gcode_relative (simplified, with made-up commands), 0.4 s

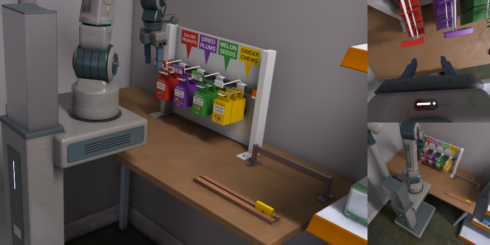R 382 113 270, 9 -1 -100, -11 -99 0, 62. Base. Camera -725 -1176 707, 66 66 -36, 73 -68 8

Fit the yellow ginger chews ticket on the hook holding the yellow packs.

G91 G1 X-15.8 Y-86.8 Z-23.9 A0.8 B0.2 C-22.3 S61.9
